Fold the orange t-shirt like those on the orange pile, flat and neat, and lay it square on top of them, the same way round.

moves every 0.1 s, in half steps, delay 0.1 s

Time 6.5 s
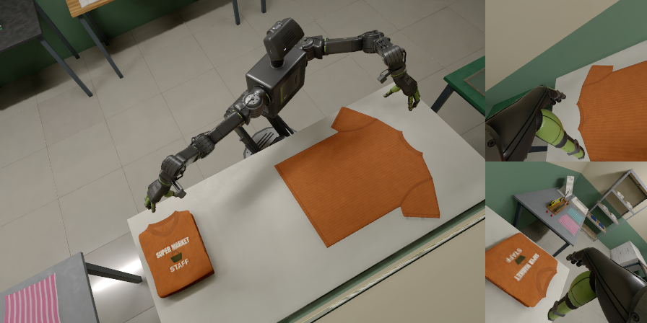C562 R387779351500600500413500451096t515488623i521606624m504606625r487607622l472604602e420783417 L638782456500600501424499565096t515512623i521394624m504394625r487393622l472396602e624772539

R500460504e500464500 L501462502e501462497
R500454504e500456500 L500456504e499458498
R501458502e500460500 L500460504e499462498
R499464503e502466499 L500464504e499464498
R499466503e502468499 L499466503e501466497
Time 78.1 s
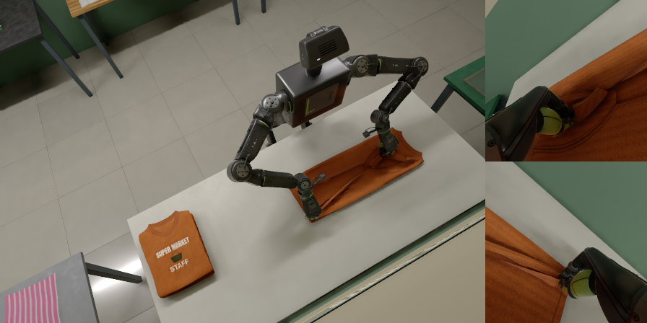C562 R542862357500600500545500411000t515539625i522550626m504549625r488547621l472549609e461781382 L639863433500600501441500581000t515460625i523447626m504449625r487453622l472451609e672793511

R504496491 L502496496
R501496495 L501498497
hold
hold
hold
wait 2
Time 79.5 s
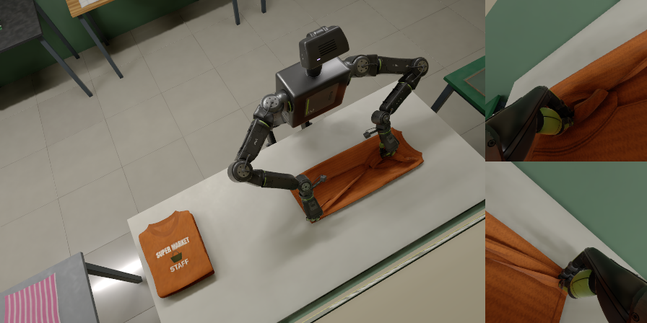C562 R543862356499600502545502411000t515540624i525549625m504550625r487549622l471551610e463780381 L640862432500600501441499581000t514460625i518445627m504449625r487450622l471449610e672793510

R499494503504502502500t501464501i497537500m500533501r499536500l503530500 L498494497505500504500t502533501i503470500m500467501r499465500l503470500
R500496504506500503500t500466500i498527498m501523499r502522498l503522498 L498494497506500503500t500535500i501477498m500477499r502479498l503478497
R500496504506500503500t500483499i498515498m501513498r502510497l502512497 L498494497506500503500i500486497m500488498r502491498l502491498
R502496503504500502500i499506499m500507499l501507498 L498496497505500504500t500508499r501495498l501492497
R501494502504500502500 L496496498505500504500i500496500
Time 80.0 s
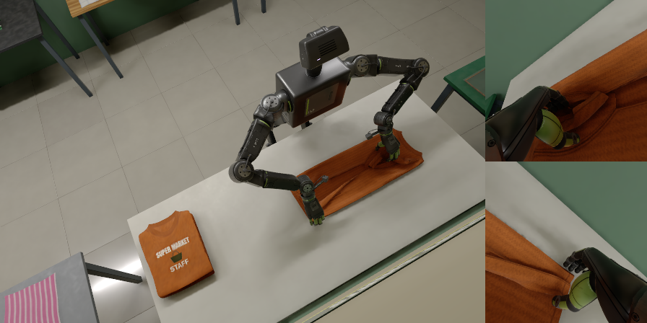C562 R544861356496600506544507411067t515505625i521588626m504586626r488588622l472588610e464779380 L639861431496600507441492580067t515495625i521413625m504413626r488413622l471413610e672793508

R499494503505500501500r500501500 L496494498505500504500
R499494503505500501500 L498494497505500504500l500501500
R500496504504500502500 L499494498505500504500
R502496503505500504500 L499494498506500503500l500501501
R502494503506500503500 L498496497506500503500
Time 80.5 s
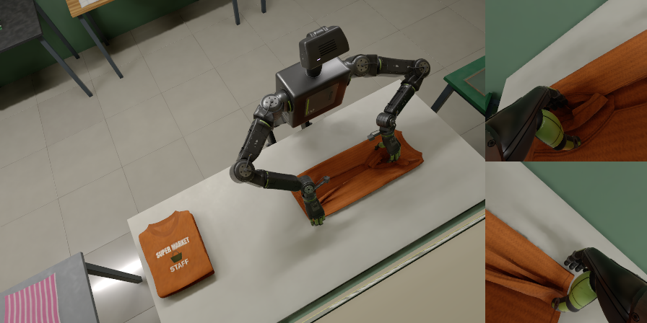C562 R544860357494599511544512411071t515504625i521590625m504589626r488590621l472591608e465778379 L639860431492599512441486580070t515496625i521411626m504411625r488410621l473411609e673793506

R501494502505500501500 L496496498505500504500
R499494503504500502500 L496494498505498504500l500499500
R500496504504500502500 L498494497505500504500
R500496504505500501500 L498496497505500504500
R501496502505500501500 L498496497505500504500
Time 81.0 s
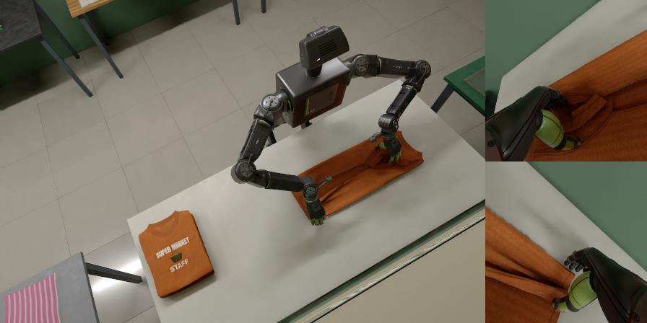C562 R544859358492599515544517412071t515504625i521590625m504589626r488590621l472591608e466777379 L638860429488598516442480579070t515496625i521411626m504411625r488410621l472410609e673793504

R501494502504500502500 L496494498507500505500
R502494503505500504500 L497494499506500503500
R500494504506500503500 L499494498505500504500
R499494503505500501500 L498494497505500504500
R499496503504500502500 L498494497505500504500
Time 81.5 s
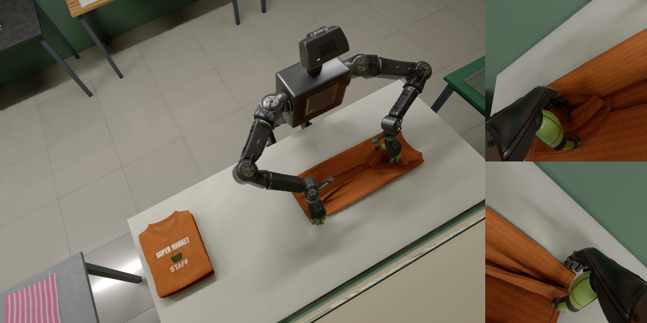C562 R545858359490597521543523413071t515504625i521590625m504589626r488590621l472591608e468776378 L638859429483596522443472577070t515496625i521411626m504411625r488410621l472410609e673793501

R502496503504500502500 L497496499505500504500
L497498499
hold
hold
hold
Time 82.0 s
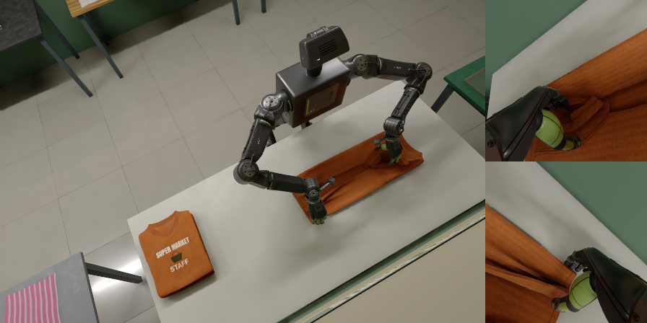C562 R545858359488597523543526414071t515504625i521590625m504589626r488590621l472591608e469775378 L637858428481595524443469576070t515496625i521411626m504411625r488410621l472410609e673793500

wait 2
R498498501
R498500504 L498500501502500499500
R496504509501500502500 L497504502503500501500
R495508515503500501500 L496508500
R496508516 L496510500503500501500
R495508515 L496508500503500501500
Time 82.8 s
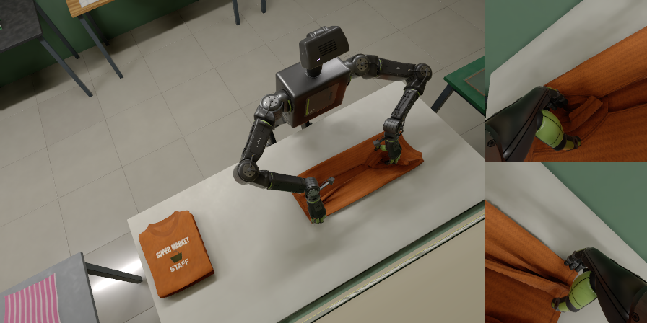C562 R544859361488596524543527414071t515504625i521590625m504589626r488590621l472591608e468776378 L636860428481595526443467576070t515496625i521411626m504411625r488410621l472410609e672794499

R495508515501500502500 L496508500503500501500
R495504515 L494506506504500502500
R495500515503500501500 L490502515504500502500
R491498517 L489498520504500502500
R491498517 L488496523
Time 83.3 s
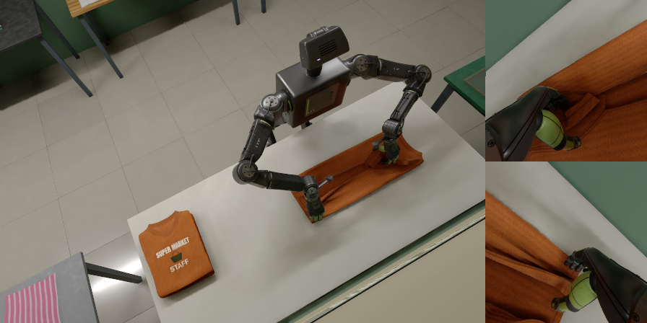C562 R543861364487596525543528414071t515504625i521590625m504589626r488590621l472591608e468777378 L635861430479593529444464575070t515496625i521411626m504411625r488410621l472410609e672795499

R491498517 L488496523504500502500
R491498517501500502500 L491498524
R491498517 L490498522504500502500
R493498516503500501500 L488498523504500502500
R491498517 L488496523504500502500
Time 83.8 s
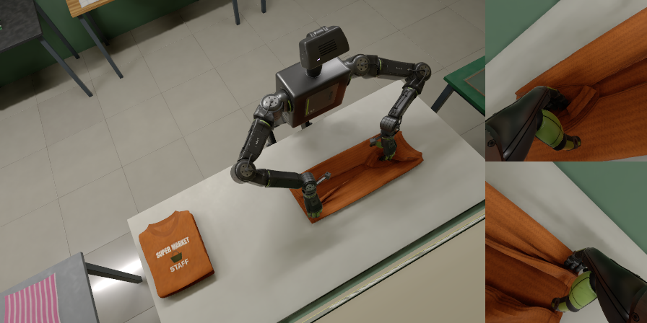C562 R541861369486596526543530414071t515504625i521590625m504589626r488590621l472591608e465777379 L632861436477592532445460574070t515496625i521411626m504411625r487410621l472410609e672794502

R491498517 L490496522504500502500
R491498517 L490498522504500502500
R493498516501500502500 L488498523504500502500
R493498516 L488498523504500502500
R493498516503500501500 L488498523502500503500
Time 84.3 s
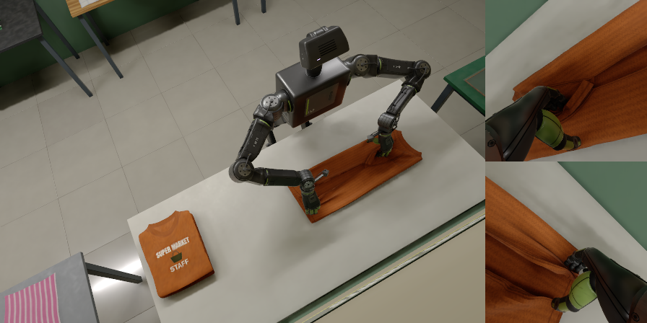C562 R539861372486595527542531415071t515504625i521590625m504589626r488590621l472591608e464777380 L629861441475590535446457572070t515496625i521411626m504411625r487410621l472410609e673793504

R491498517 L488498523504500502500
R491498517e497496502 L488498523504500502500
R491498517e497496502 L488498523505500504500
R493496516502500499500e495498503 L490498522
R491498517503500501500e495500503 L490496522504500502500
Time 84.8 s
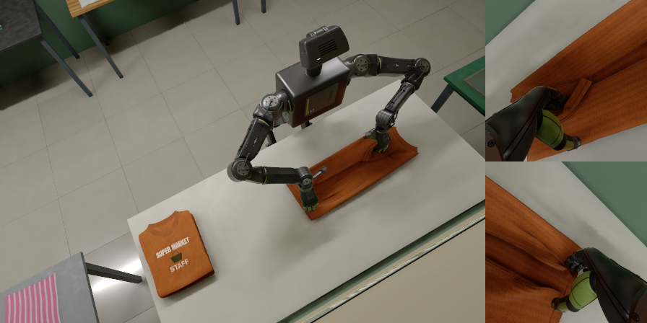C562 R537860376486595528542532415071t515504625i521590625m504589626r488590621l472591608e462777381 L626860447472588538447453571070t515496625i521411626m504411625r487410621l472410609e673792507

R491496517 L489496525504500502500
R493498516 L489498525504500502500
R493498516501500502500 L488500523504500502500
R491498517 L490498522504500502500
R491498517 L490498522504500502500
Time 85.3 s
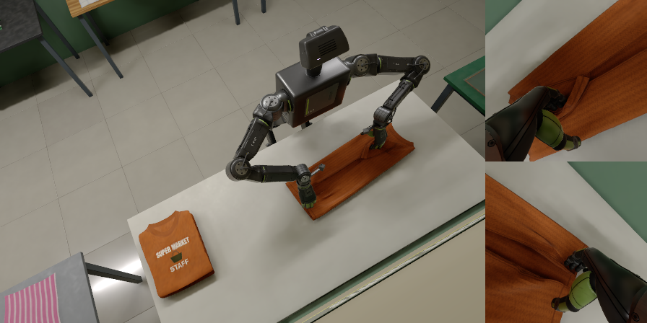C562 R535860381485594530542533416071t515504625i521590625m504589626r488590621l472591608e461777382 L623860454470586541448450569070t515496625i521411626m504411625r487410621l472410609e673791510

R491498517502500499500 L488498523504500502500
R491498517503500501500 L488498523504500502500
R493494516 L491494521505500504500
R493486516 L494486517506502506500
R492478514 L496480514507502505500m501500500
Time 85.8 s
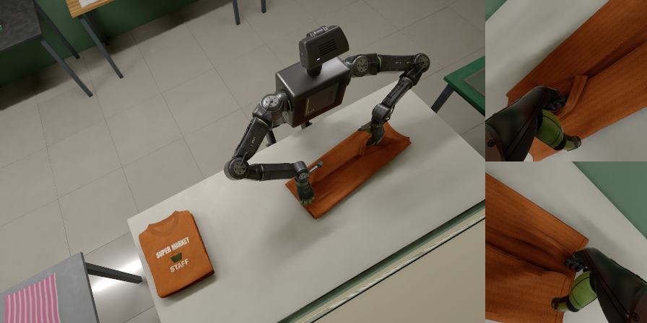C562 R533859385484594531542534416071t515504625i521590625m504589626r488590621l472591608e459777383 L621859459468584544450445567070t515496625i521411626m504411625r487410621l472410609e673789513

R492476514 L496480514507504505500
R493478516 L496480514507504505500
R493478516 L496480514507504505500
R497478511499500498500 L502480508m499500500
R502478503 L511478498501502502500
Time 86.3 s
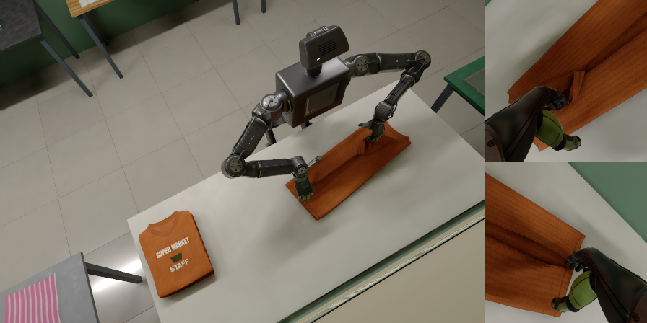C562 R531854388485594530542534416071t515504625i521590625m504589626r488590621l472591608e456775384 L620854462466579550455439565070t515496625i521411626m505411625r487410621l472410609e673787514

R507476496496498498500 L519474489499504498500
R510470494494496497500 L525472483496506498500
R510466494494496497500 L528468481496506498500
R513464495494496497500 L532464479495506496500
R514462492494496497500 L534462478494506497500
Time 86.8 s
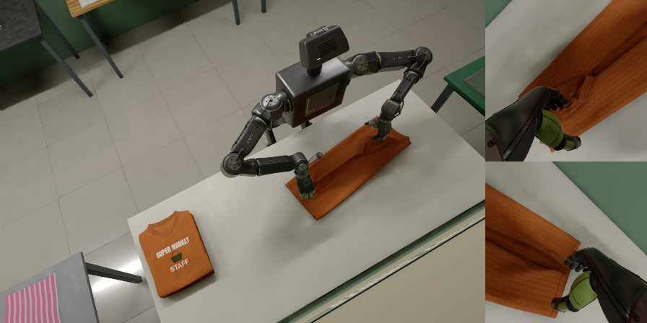C562 R534847387486596526545530416071t515504625i521590625m504589626r488590621l472591608e455773385 L626847458469581550457441568070t515496625i521411626m504411625r487410621l472410609e673784515

R514460492494496497500 L535460477494506497500
R515458494493496495500e503478498 L535460477495506496500e501492502
R515460494493496495500 L534460478495506496500e504482502
R512462493494496497500 L532462479494506497500
R510466494494496497500 L530464480495506496500
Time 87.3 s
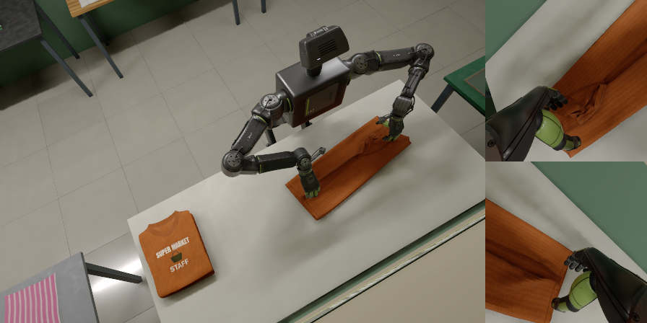C562 R538837384489597519549522416071t515504625i521590625m504589626r488590621l472591608e456768384 L636836452474584547459447574070t515496625i521411626m504411625r487410621l472410609e674779516

R510470494494498497500 L526470485496506498500
R509474495496498498500 L521474488496504498500
R505480497496498498500 L514482492
L505492497499502498500
hold
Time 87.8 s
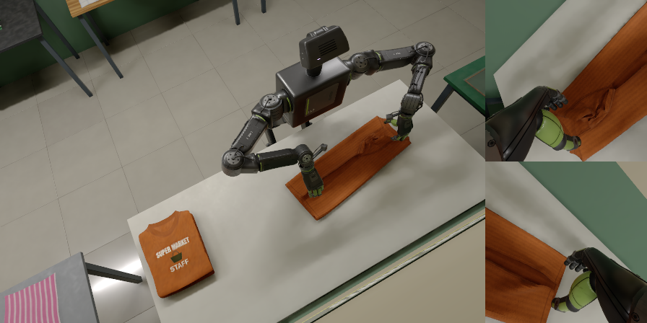C562 R541830383491598515551517416071t515504625i521590625m504589626r488590621l472591608e457765384 L642830448477586545461450577070t515496625i521411626m504411625r487410621l472410609e674777516

L498498501
hold
B499501503
L498498501 B496505513
B491510528
B486515543
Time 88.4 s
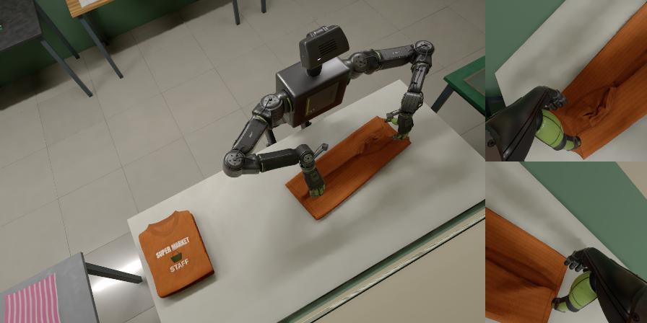C562 R543830383491598515553517417071t515504625i521590625m504589626r488590621l472591608e459765384 L644830451477586545459450576070t515496625i521411626m504411625r487410621l473410609e674777519

B482519554
B479522563
B476524570
B475525573
B475525573
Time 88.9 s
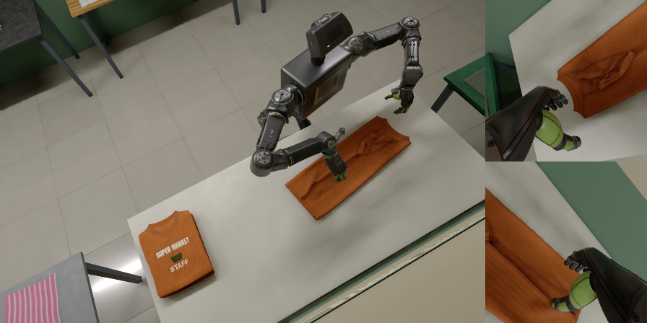C562 R574830405487598511572517433071t515504625i521590625m504589626r488590621l472591608e493765383 L654830495466586537441450563070t515496625i521411626m504411625r487410621l473410609e665777569

B476524571
B478522565
B482519555
B486515543
B491510530
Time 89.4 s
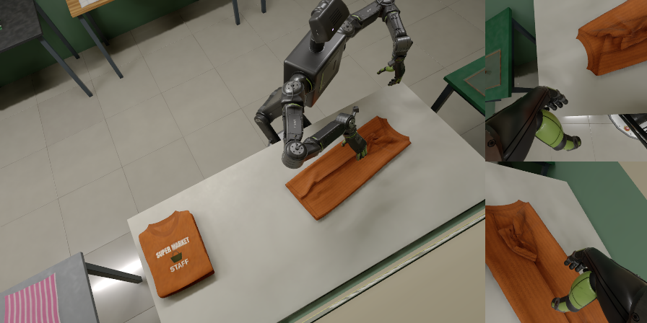C562 R594830427485599508585517450071t515504625i521590625m504589626r488590621l472591608e518765388 L653830533459587529429450550070t515496625i521411626m504411625r487410621l473410609e651777604

B495505515
hold
hold
hold
hold
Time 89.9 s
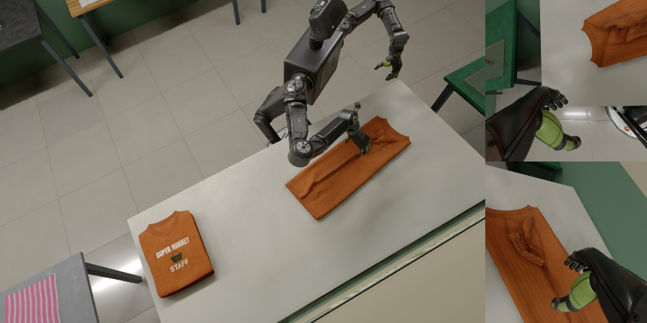C562 R597830431485598508587517453071t515504625i521590625m504589626r488590621l472591608e524765390 L652830539458587528427450547070t515496625i521411626m504411625r487410621l473410609e645777614

hold
hold
hold
hold
hold
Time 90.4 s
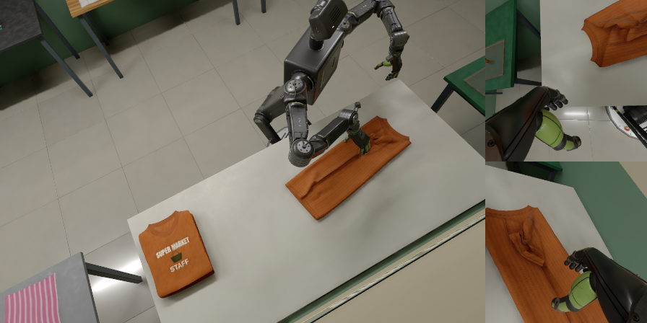C562 R597830431485599508587517453071t515504625i521590625m504589626r488590621l472591608e524765390 L652830539458587528427450547070t515496625i521411626m504411625r487410621l473410609e645777614

hold
R496500505504502500500
R493500511510504501500
R490500519514508501500
R489502525522510501500
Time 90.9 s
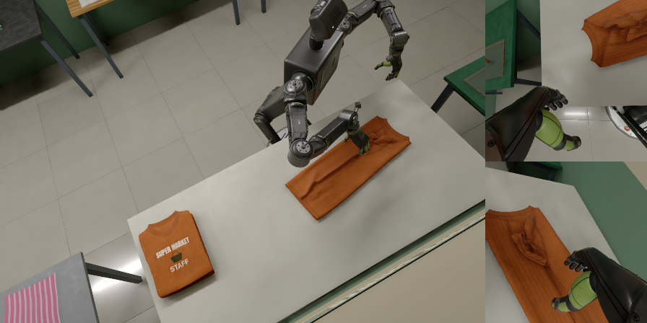C562 R597830433484598513586520452071t515504625i521590625m504589626r488590621l472591608e524766390 L652830539458586528427450547070t515496625i521411626m504411625r487410621l473410609e645777614

R488502530527514503500
R484498537534518503500
R484494544540522505500
R484490548545526506500
R486484552551530508500e473502502
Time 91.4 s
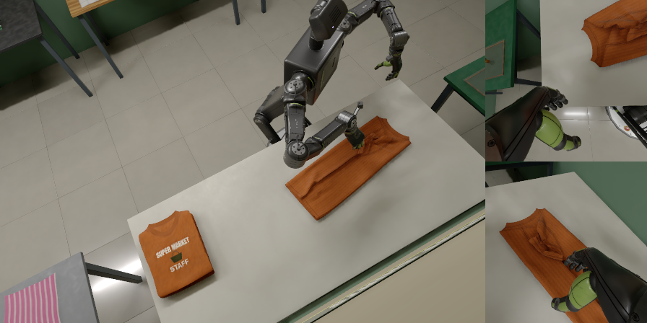C562 R593830444486589544577538448071t515504625i521590625m504589626r488590621l472591608e520768390 L652830539458586528427450547070t515496625i521411626m504411625r487410621l473410609e645777614

R489476553558534508500
R495464551561540509500
R499456549564544511500
R504446544568548514500
R511436535573552513500
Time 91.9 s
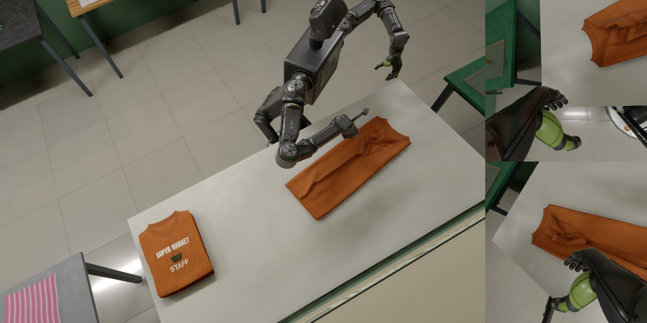C562 R593818461508545589550575458071t515504625i521590625m504589626r488590621l472591608e509770391 L652830539458586528427450547070t515496625i521411626m504411625r487410621l473410609e645777614

R518428522576556516500
R524422505578560519500
R529422486582562522500
R534424467585564523500
R533428446587566523500
